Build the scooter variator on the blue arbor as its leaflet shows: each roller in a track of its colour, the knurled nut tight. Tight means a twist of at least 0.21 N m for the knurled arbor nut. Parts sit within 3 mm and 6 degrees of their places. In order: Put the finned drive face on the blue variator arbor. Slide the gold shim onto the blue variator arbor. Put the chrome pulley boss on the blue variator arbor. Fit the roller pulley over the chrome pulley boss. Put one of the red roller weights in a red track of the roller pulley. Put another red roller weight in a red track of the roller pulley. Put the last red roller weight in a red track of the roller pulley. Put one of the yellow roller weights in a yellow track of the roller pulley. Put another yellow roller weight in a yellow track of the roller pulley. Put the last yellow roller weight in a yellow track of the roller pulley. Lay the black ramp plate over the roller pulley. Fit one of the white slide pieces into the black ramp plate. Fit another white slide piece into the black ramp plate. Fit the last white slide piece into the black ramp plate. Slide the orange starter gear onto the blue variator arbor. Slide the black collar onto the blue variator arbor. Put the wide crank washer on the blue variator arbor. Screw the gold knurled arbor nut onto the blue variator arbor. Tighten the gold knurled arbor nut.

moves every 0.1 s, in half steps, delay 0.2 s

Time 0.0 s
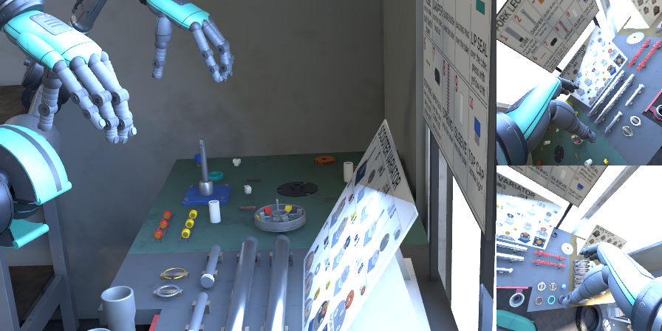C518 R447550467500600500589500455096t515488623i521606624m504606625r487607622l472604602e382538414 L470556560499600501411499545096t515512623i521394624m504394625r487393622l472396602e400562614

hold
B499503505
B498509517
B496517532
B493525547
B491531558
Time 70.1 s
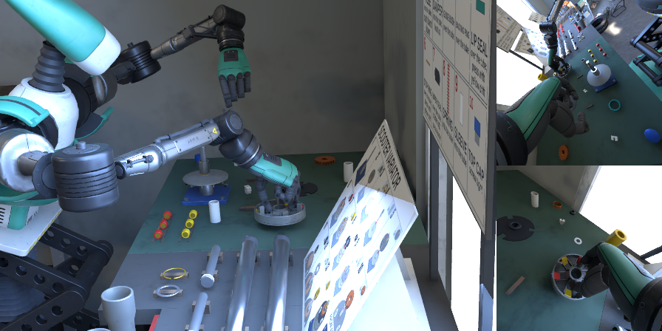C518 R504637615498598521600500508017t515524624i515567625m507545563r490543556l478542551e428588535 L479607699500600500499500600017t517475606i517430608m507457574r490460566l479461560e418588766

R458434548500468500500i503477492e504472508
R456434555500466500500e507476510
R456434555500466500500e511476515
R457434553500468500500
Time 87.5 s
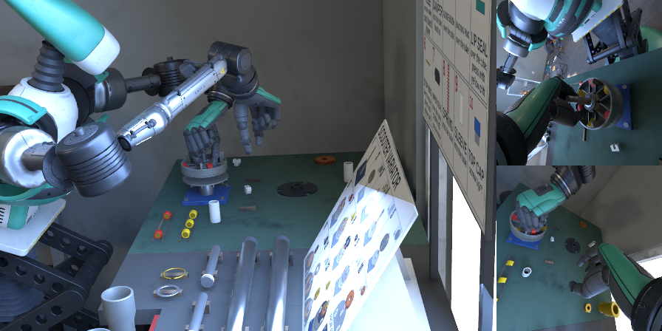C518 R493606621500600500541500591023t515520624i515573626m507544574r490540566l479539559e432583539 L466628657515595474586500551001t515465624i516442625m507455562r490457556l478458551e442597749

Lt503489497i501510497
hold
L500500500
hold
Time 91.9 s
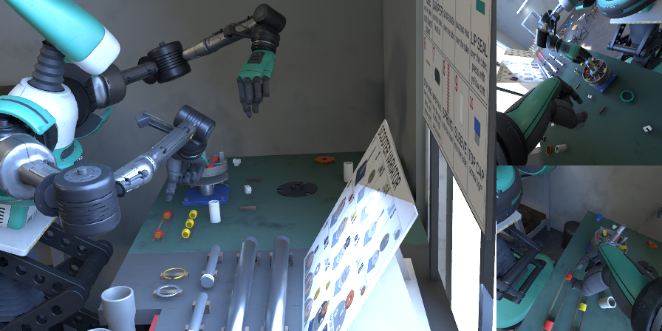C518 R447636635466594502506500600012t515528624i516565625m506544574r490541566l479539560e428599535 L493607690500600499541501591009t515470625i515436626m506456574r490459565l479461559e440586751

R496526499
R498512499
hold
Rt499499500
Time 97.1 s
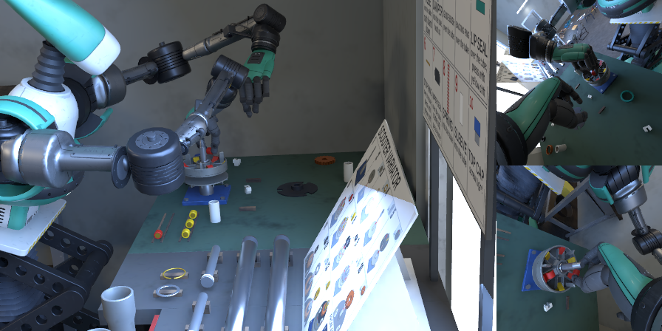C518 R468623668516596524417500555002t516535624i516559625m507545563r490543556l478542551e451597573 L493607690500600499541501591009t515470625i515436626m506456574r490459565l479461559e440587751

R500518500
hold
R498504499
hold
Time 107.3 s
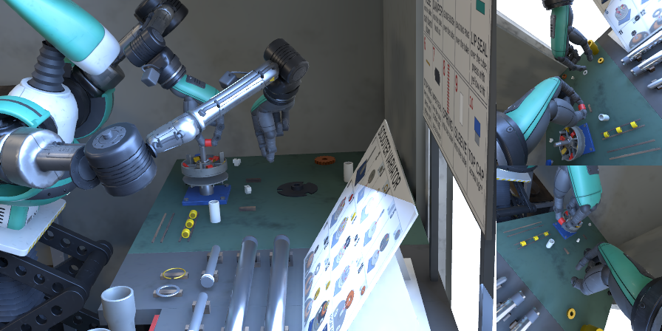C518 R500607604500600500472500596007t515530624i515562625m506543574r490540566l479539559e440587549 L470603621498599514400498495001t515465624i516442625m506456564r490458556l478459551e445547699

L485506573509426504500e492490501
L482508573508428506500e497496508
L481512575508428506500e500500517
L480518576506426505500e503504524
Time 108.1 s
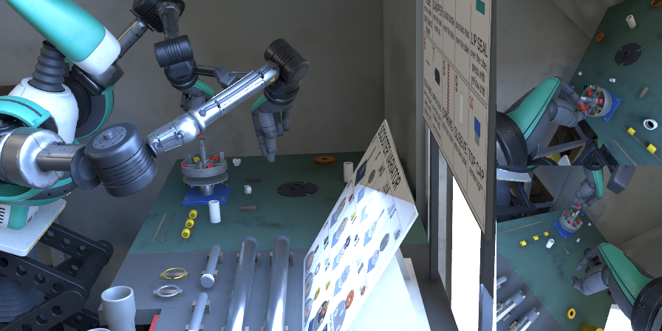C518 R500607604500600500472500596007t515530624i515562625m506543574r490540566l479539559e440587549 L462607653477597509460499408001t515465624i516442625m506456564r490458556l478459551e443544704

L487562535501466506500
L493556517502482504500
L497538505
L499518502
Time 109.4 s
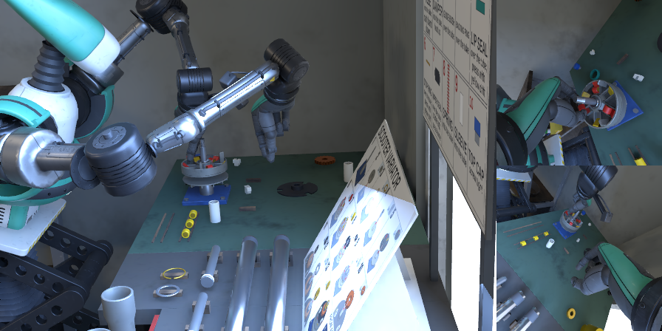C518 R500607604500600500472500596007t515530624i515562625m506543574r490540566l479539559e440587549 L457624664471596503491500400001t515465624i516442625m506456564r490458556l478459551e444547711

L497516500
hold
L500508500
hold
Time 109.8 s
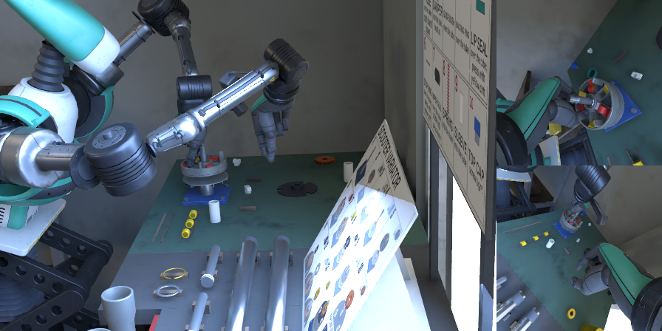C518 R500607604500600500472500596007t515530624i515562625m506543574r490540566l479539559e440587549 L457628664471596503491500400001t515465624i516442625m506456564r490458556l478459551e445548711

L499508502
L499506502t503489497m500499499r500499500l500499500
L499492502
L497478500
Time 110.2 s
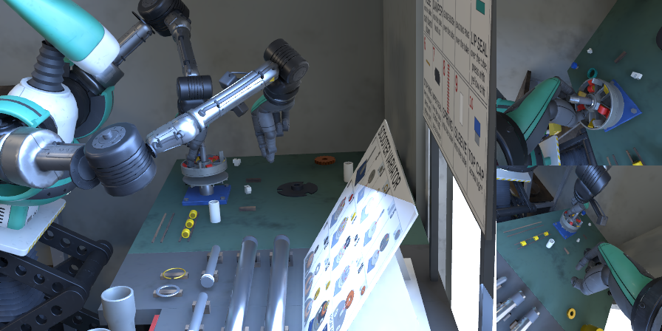C518 R500607604500600500472500596007t515530624i515562625m506543574r490540566l479539559e440587549 L457628664471596503491500400001t514465624i516442625m506456564r490458556l478459551e445548711

L497470500
L498472499
L500484500
L500494500
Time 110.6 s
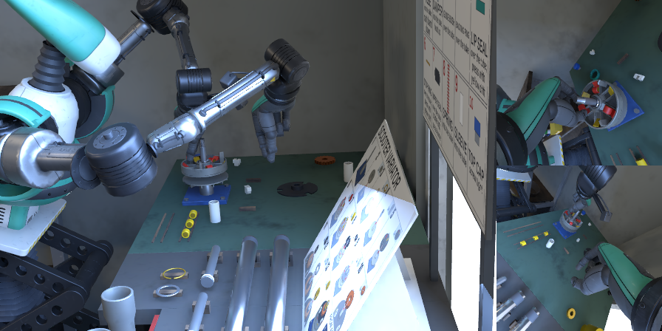C518 R500607604500600500472500596007t515530624i515562625m506543574r490540566l479539559e440587549 L457623665471596503491500400002t516466624i516442625m506455563r490457556l478458551e444547712

hold
hold
hold
L500510500
L501520498
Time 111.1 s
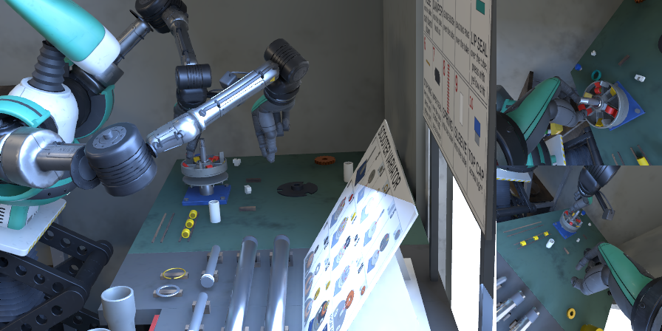C518 R500607604500600500472500596007t515530624i515562625m506543574r490540566l479539559e440587549 L457622664471596503491500400002t516466624i516442625m506455563r490457556l478458551e443546712

L502522497e504504491
L501518498
hold
hold
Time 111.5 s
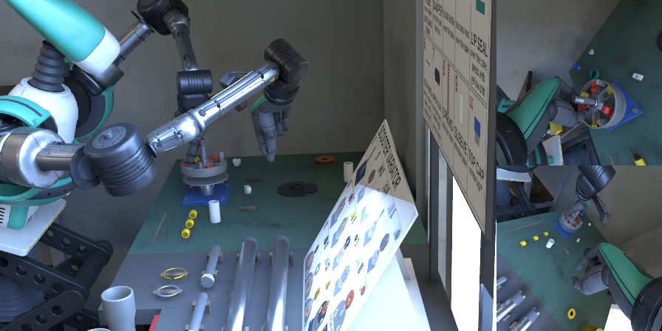C518 R500607604500600500472500596007t515530624i515562625m506543574r490540566l479539559e440587549 L457625664471596503491500400002t516466624i516442625m506455563r490457556l478458551e444547711

hold
hold
hold
L500502500
L498504499
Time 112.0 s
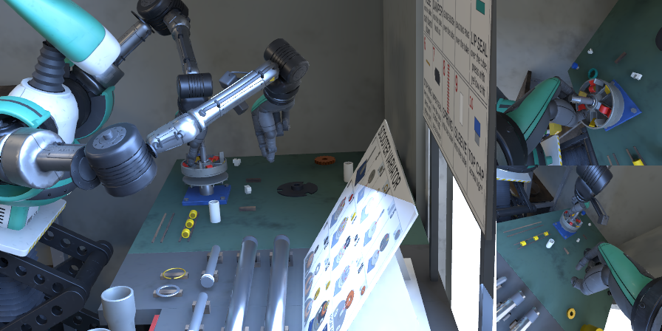C518 R500607604500600500472500596007t515530624i515562625m506543574r490540566l479539559e440587549 L457627664471596503491500400002t516466624i516442625m506455563r490457556l478458551e444547711

L498506499
hold
L499502502
hold
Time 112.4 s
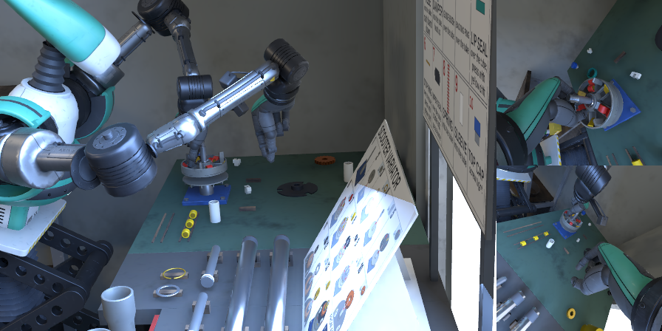C518 R500607604500600500472500596007t515530624i515562625m506543574r490540566l479539559e440587549 L457628664471596503491500400002t516466624i516442625m506455563r490457556l478458551e445548710

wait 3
Lt501494498i501505498
Lt501500500i500501500
Lt500501500i500499500
Lt500502500i500498500
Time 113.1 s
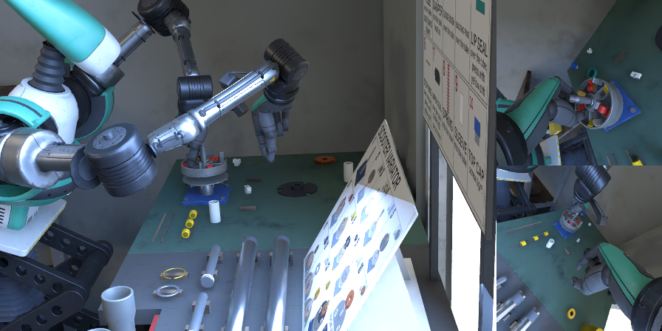C518 R500607604500600500472500596007t515530624i515562625m506543574r490540566l479539559e440587549 L457628664471596503491500400002t516466624i516442625m506455563r490457556l478458551e445548710

Lt500502500i500498500
Lt500503500i499497500
Lt500503500
L500500500t500502500
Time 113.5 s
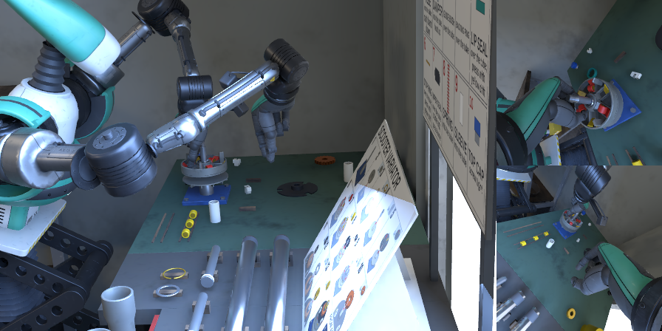C518 R500607604500600500472500596007t515530624i515562625m506543574r490540566l479539559e440587549 L457628664471596503491500400006t515468625i516440625m506455563r490457556l478458551e445548710

hold
Li500498500
L498488499
L497470500
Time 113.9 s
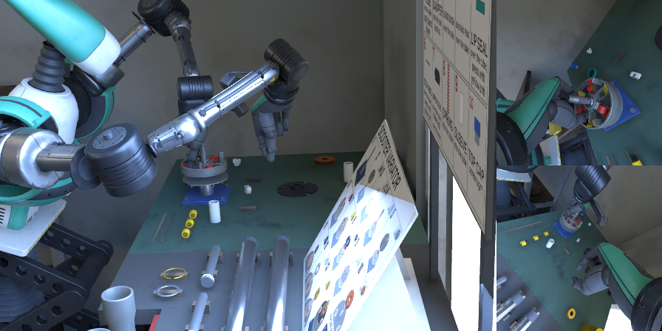C518 R500607604500600500472500596007t515530624i515562625m506543574r490540566l479539559e440587549 L457628664471596503491500400009t515471625i516438625m506455563r490457556l478458551e445548710

L494446495t500502500i500495500m500502503r500501502l501502502
L488428486i499494500m500501504r500502506l500501502
L489426460500508500500i499497500m500501507r500501505l500501504
L499436423500520497500m500500505r500501503l500501503e489480436
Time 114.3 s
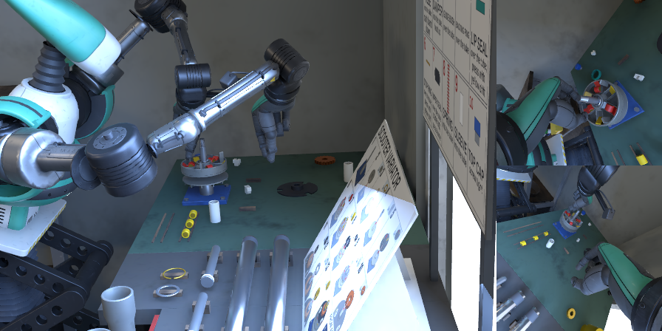C518 R500607604500600500472500596007t515530624i515562625m506543574r490540566l479539559e440587549 L456619663471596503491500400011t515472625i516435625m506456564r490458557l478459552e443546711

L508458400500538497500r500500502l501502504e496488413
L511482399501556496500i500501500m500500502r500500502e499498416
L511498412497568493500m500500502r500500502l501501503e498502434
L510504428495574494500i500501500m500500502r500500502e496502460
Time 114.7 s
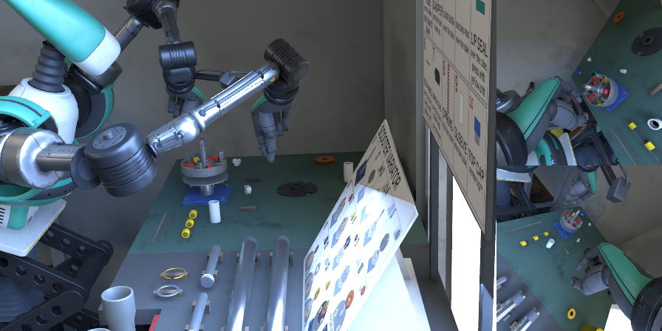C518 R500607604500600500472500596007t515530624i515562625m506543574r490540566l479539559e440587549 L457608647473596508471500404013t515473625i515433625m507456570r490459562l478461557e440542700

L514510436495574494500m500500502r500500502e500504476
L525522437495574494500m500500502l500500501e506510482
L531530436494576495500m500500502r500501501e510514490
L529534435492576497500e514516498
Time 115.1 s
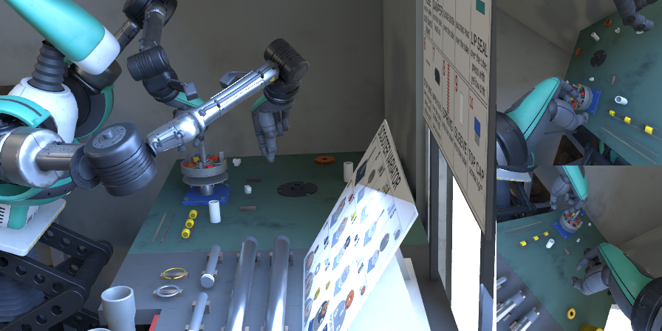C518 R500607604500600500472500596007t515530624i515562625m506543574r490540566l479539559e440587549 L460609631485597517426500433012t515473625i515433625m507457572r490459565l479461559e440542689

L523530438492574497500e515516503
L514528439491574499500e517518510
L509528440492574501500e520520517
L508526441492574501500e520522520
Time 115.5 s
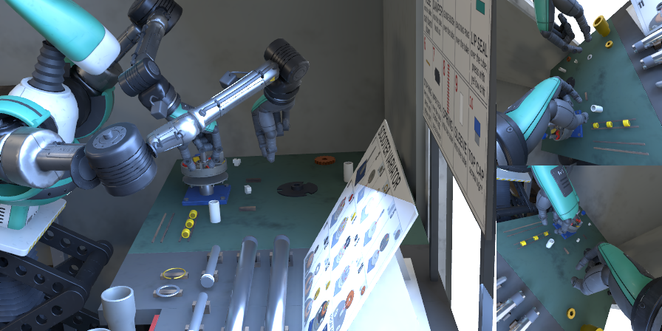C518 R500607604500600500472500596007t515530624i515562625m506543574r490540566l479539559e440587549 L466616618496598518402499482012t515473625i515433625m507457574r490460566l478461559e443546688

L505526449492574501500e525528527
L502526462492576501500e527532541
L498524479492576501500e526532556
L492524497492574504500e527540566
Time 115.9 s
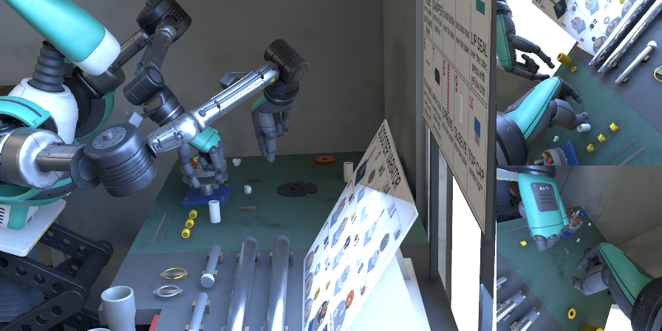C518 R500607604500600500473500596007t515530624i515562625m506543574r490540566l479539559e440587549 L468621606503599513407498537012t515473625i515433625m507457574r490460566l478461559e447551691

L488524513494574505500e522542575
L487524528495574506500
L485522541495574506500
L482522553495574506500
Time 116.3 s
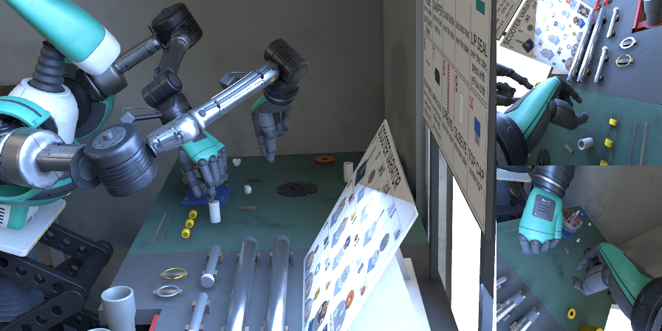C518 R500607604500600500472500596007t515530624i515562625m506543574r490540566l479539559e440587549 L466626605505600506441498580012t515473625i515433625m507457574r490460566l478461559e452558704

L480520555497570508500
L482516549497560508500
L486512537498546506500e499546539
L490510525499532504500e499530522
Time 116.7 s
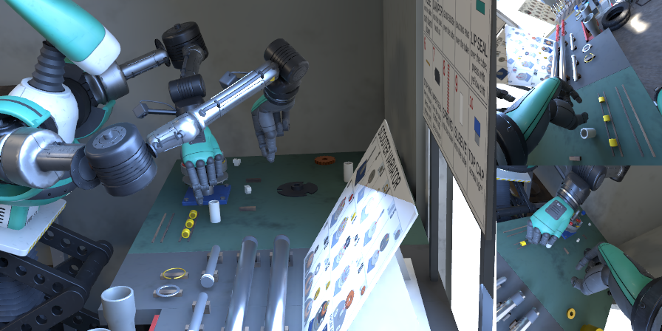C518 R500607604500600500472500596007t515530624i515562625m506543574r490540566l479539559e440587549 L463630616502600501489499599012t515473625i515433625m507457574r490460566l478461559e454571722

L493506513499518504500e500518510
Le499504504
hold
hold
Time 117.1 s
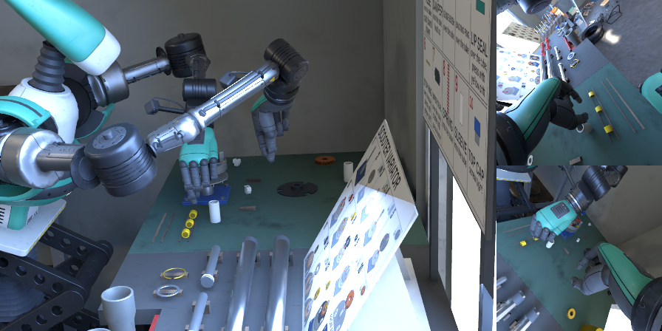C518 R500607604500600500472500596007t515530624i515562625m506543574r490540566l479539559e440587549 L461632620500600500509500600012t515473625i515433625m507457574r490460566l478461559e454578727

hold
hold
L490520503
L482540504
L478550506
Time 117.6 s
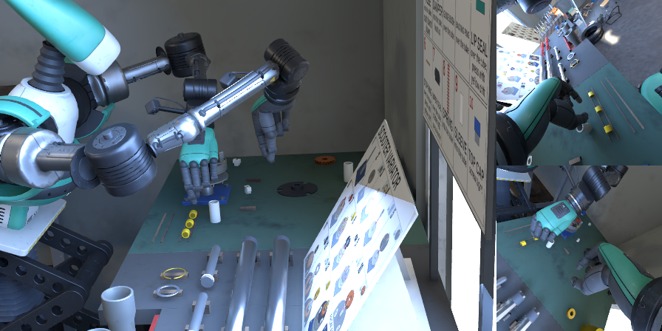C518 R500607604500600500472500596007t515530624i515562625m506543574r490540566l479539559e440587549 L461632620500600500509500600012t515473625i515433625m507457574r490460566l478461559e454578727

L481552506
L486540502
L494526501
L497512500
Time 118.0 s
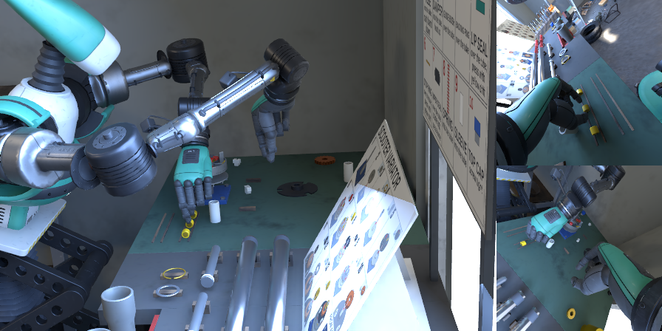C518 R500607604500600500472500596007t515530624i515562625m506543574r490540566l479539559e440587549 L456643621499600500509500600012t515473625i515433625m507457574r490460566l478461559e454582728

hold
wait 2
Lt500495500i500504500
hold
Lt500495500i501505500
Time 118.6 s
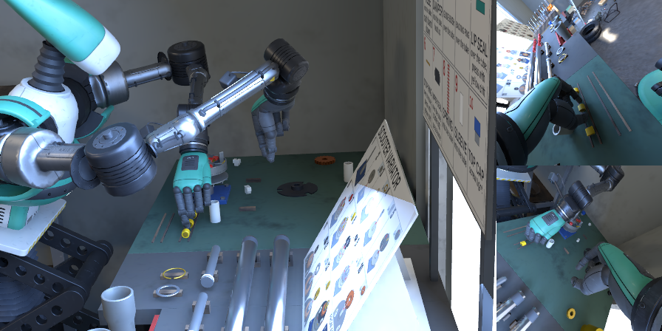C518 R500607604500600500472500596007t515530624i515562625m506543574r490540566l479539559e440587549 L456646621499600500509500600012t515473625i515433625m507457574r490460566l478461559e455583728

Lt500495500i501505500
Lt499495500i500505500
Lt500495500i500505500
Lt500498499i500503499
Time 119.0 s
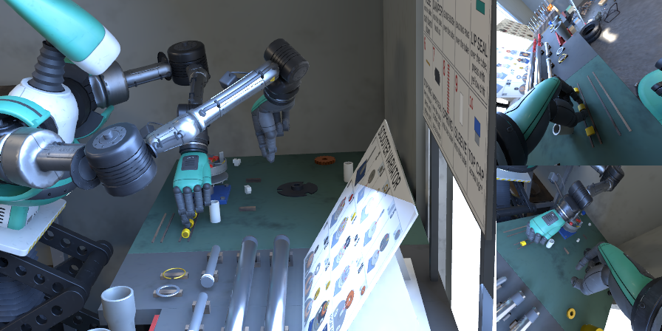C518 R500607604500600500472500596007t515530624i515562625m506543574r490540566l479539559e440587549 L456646621499600500509500600004t515467625i516439625m507457574r490460566l478461559e455583728

Lt501493497i501506497m500500499r500499499l500499499
Lt501489496i502510496m500500497r500500497l501500497
Lt501488496i502510496r500500497l501499497
Lt501489497m500500497r500500497
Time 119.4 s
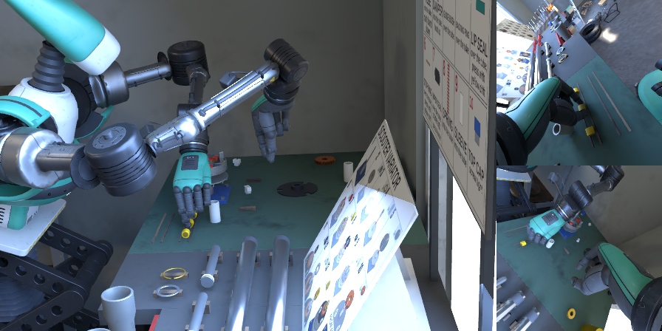C518 R500607604500600500472500596007t515530624i515562625m506543574r490540566l479539559e440587549 L456645621499600500509500600001t515465624i516441625m507457574r490460565l478461559e455583728

Lt501490497m500500497r500500497l501499498
Li501510497m500500497l500500498
Lm500500497r500500497l500500498
hold
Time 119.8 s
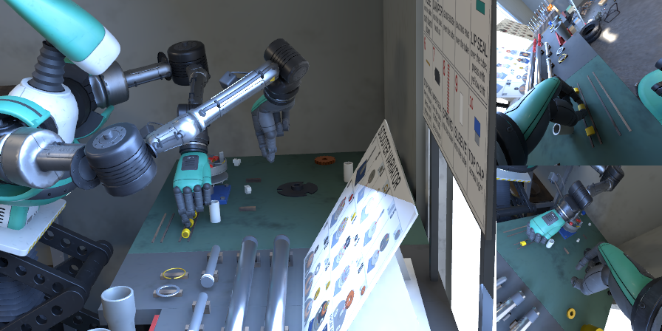C518 R500607604500600500472500596007t515530624i515562625m506543574r490540566l479539559e440587549 L456646621499600500509500600000t515464624i516441625m507456570r490460562l479460556e455583728

L499488502500502497500m500500497r500499497l500499498
L499470504500508497500e495486506
L501456513498522499500m500500497r500499498l500499498e493492513
L502454521495540497500
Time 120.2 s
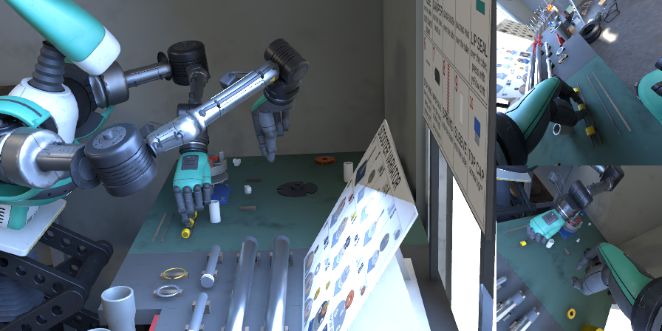C518 R500607604500600500472500596007t515530624i515562625m506543574r490540566l479539559e440587549 L456645622500600500509500600001t515464624i516441625m507456567r490460559l479460553e455583728

L503456530494554495500
L503456534495562494500m500499499r500499499l500499499
L503454537495566494500
L502452536494568495500e505508494
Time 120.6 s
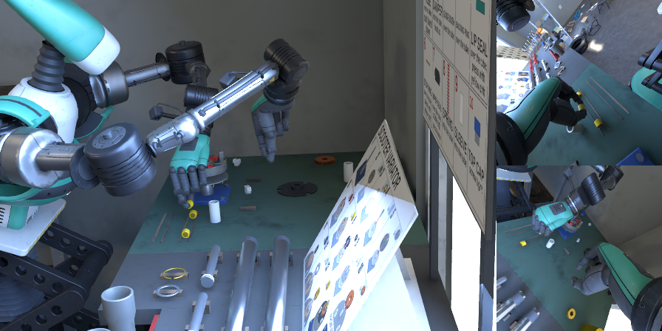C518 R500607604500600500472500596007t515530624i515562625m506543574r490540566l479539559e440587549 L457635626503600496536503593001t515464624i516441625m507456564r490459557l478459551e453585732

L503454534494568495500e507500487
L504454535495566494500e508496481
L504452535495566494500e509494477
L503452537495568494500e509492477
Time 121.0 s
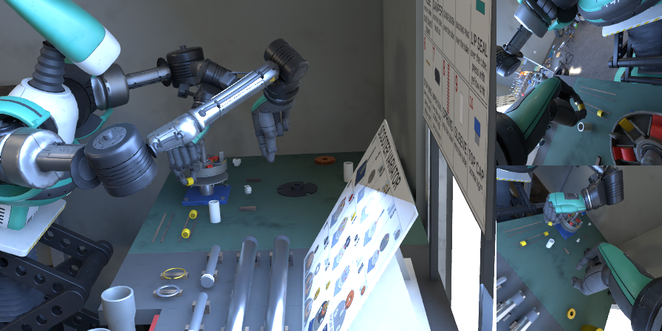C518 R500607604500600500472500596007t515530624i515562625m506543574r490540566l479539559e440587549 L457625633504599488576505565001t515464624i516441625m507455563r490458556l478458551e454587731

L505458538495568494500e509494477
L505464541494568495500e509494477
L507472545494568498500e506496482
L508482550494566498500e505500486
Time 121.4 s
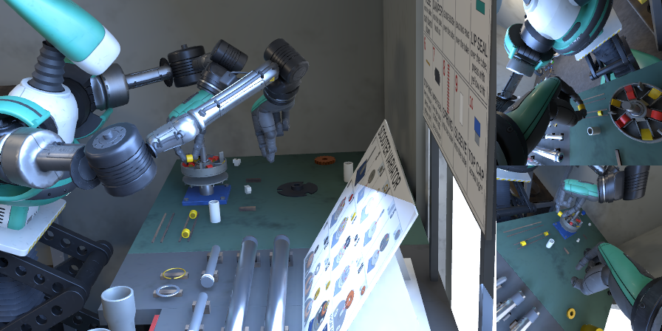C518 R500607604500600500472500596007t515530624i515562625m506543574r490540566l479539559e440587549 L458615641502598480598502520001t515464624i516441625m507455563r490458556l478458551e455586727

L507492552493566500500e502498494
L509502553494566501500e493458503
L509518546496554502500e486444512
L504540532499534502500e492478511
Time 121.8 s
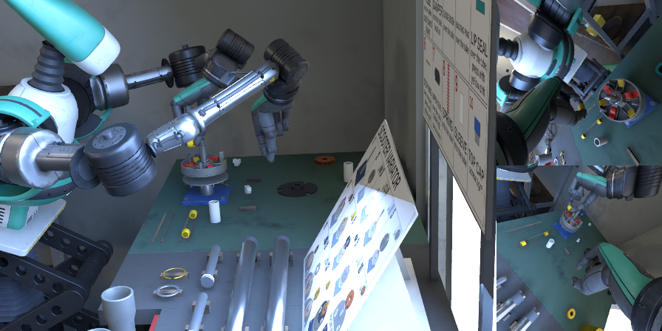C518 R500607604500600500472500596007t515530624i515562625m506543574r490540566l479539559e440587549 L459611652492596475595500470001t515464624i516441625m507455563r490458556l478458551e456585725

L503550517500518500500e499512509
L503540507500508500500e502512501
L499522502e500510503
L500508500e501502498
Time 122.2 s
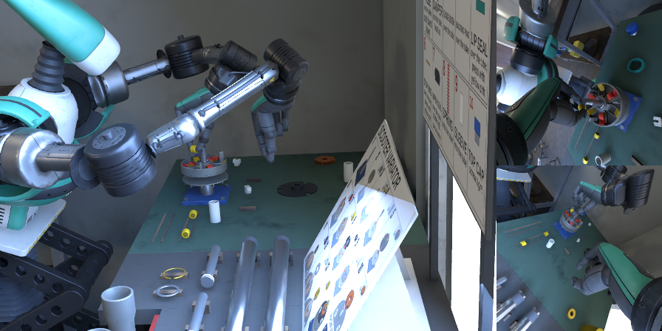C518 R500607604500600500472500596007t515530624i515562625m506543574r490540566l479539559e440587549 L460618659484596475583500444001t515464624i516441625m507455563r490458556l478458551e454580727

L500500500e501500498
hold
hold
hold
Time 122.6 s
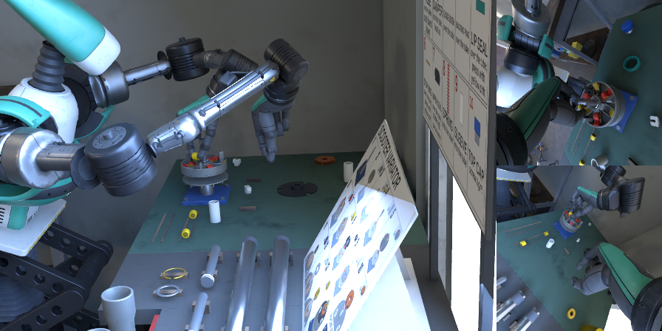C518 R500607604500600500472500596007t515530624i515562625m506543574r490540566l479539559e440587549 L461621659483596476582500443001t515464624i516441625m507455563r490458556l478458551e455581728

L500508497500498500500
L498518496500494500500
L498522496
L500522500
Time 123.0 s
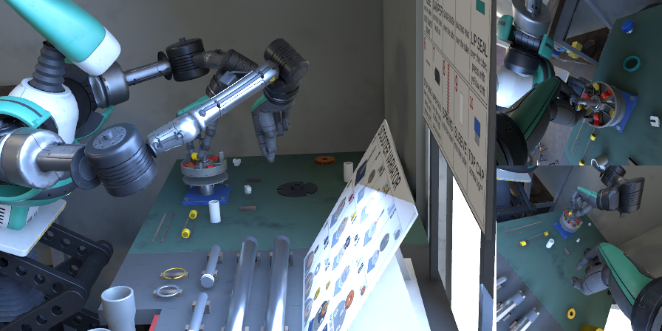C518 R500607604500600500472500596007t515530624i515562625m506543574r490540566l479539559e440587549 L461622659483596476583500444001t515464624i516441625m507455563r490458556l478458551e455582728

L500518500
L500512500
L498506499
hold
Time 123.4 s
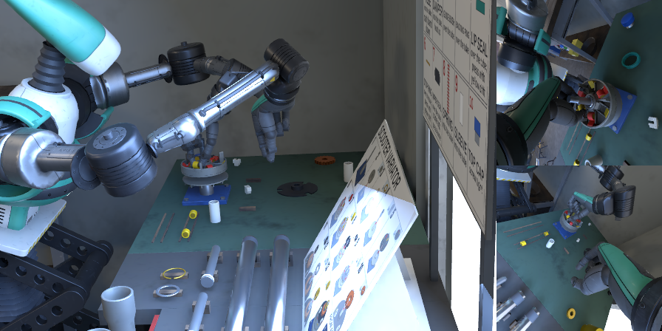C518 R500607604500600500472500596007t515530624i515562625m506543574r490540566l479539559e440587549 L461627658484596475584500445001t515464624i516441625m507455563r490458556l478458551e455584728

hold
R480512503499506504500t500497500i500504500 Lt501492498i501508498r500499500
R458528504499512512500 L499502502t500497499i500503499
R432544505499518519500e462526450 Lt500501500i500499500r500501500
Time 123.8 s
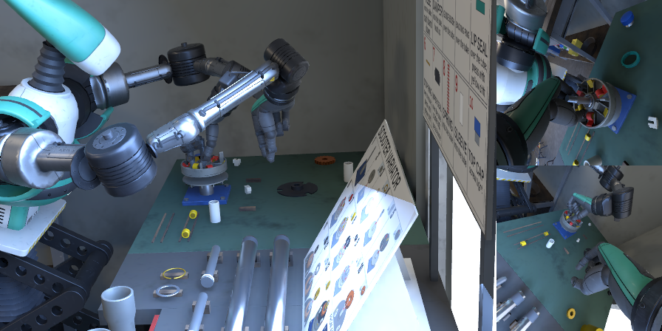C518 R500607604500600500472500596007t515530624i515562625m506543574r490540566l479539559e440587549 L460627658484596475584500445001t515464624i516441625m507455563r490458556l478458551e455584728

R415556508498524523500e449528441 Lt500501500r500501500
R401566510499526526500e440534440 Lt501501500i500498500
R396570511499528529500e436532442 L500498500t501501500i500498500
R407564510499526526500e439522451 L500482500
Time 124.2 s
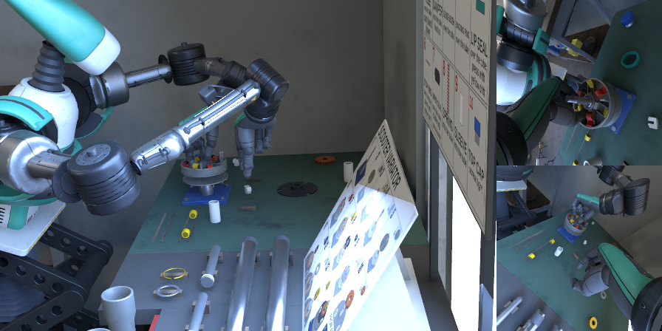C518 R486616606488599499485499599012t515528624i515566625m506543574r490540566l479539559e433592539 L460628658484596475584500445003t515466624i516440625m507455563r490458556l478458551e455584728

R423552508499522522500 L498462499t500502500i499498500
R444534506500514514500 L493440493501498498500t500502500i500499500m500500502r500501502l500501501
R466522503500508510500 L491428489501492498500m500501505r500501506l501503503e497462490
R484510501501504506500 L498418496504470498500t500501500m500501504l500501504e488456506
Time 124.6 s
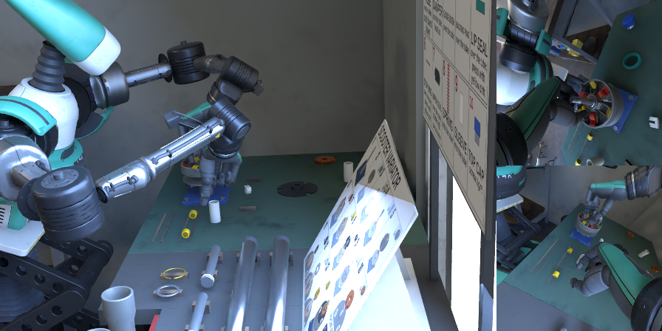C518 R465629608471596502504499600012t515528624i515566625m506543574r490540566l479539559e420598529 L460624658484596475584500445005t515467624i515438625m507455563r490458556l478458551e455583728

R494502501500502503500 L509418509508448499500m499501506l500501503e480462525
L520430524508438499500m499500505r500500502l501501505e476468534
R500500500 L530448534510434500500m499500505r500500502e472478542
L540470544512434501500m500500502l501500504e473486545
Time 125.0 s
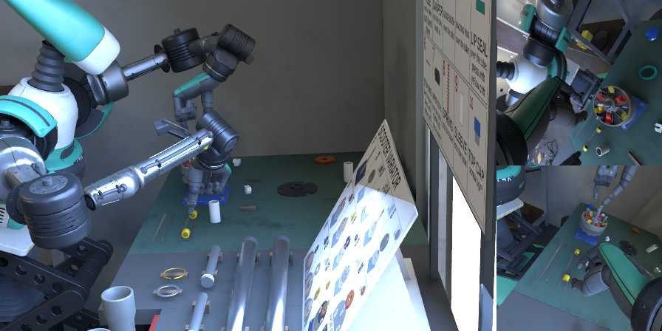C518 R460632608466594503509500600012t515528624i515566625m506543574r490540566l479539559e417599527 L461607658491597476594500465007t515469624i516437625m507457568r491459562l478460555e452574729

L551488552510434503500m500500502r499500502
L558496556509434504500r499500502l500500501
L557498558509434504500r500500502
L555498557512436504500e475500531
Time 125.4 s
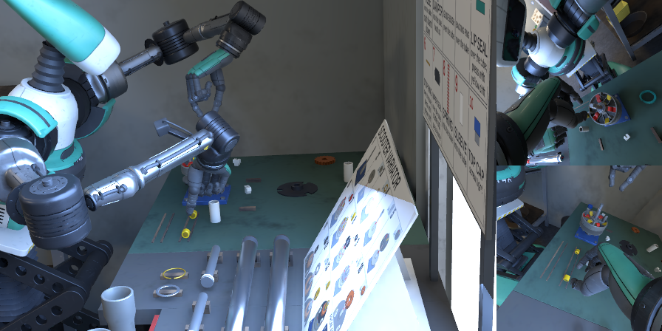C518 R460632608466594503509500600012t515528624i515566625m506543574r490540566l479539559e417599527 L470600667500598483599502514007t515469624i516437625m506457573r490459564l479461559e447572738

L556500555512436504500e476494527
L553506553510436503500e479500526
R500500500 L550516551509438504500e475506529
L539524538506446505500
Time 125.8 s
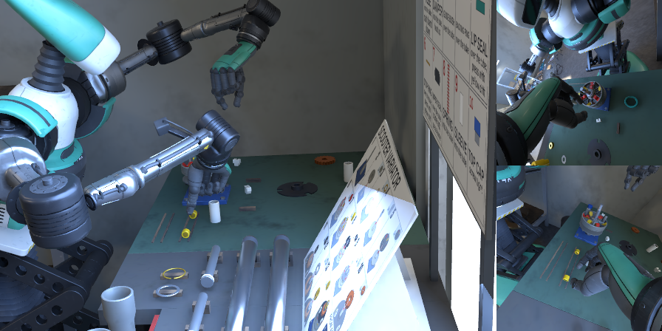C518 R460632608466594503509500600012t515528624i515566625m506543574r490540566l479539559e417598527 L482599680503600492580502560007t515469624i516437625m506457574r490459566l479461560e441572745

L527530527505456503500
L516524516503470502500
L509516509502482501500
L503508502502492501500
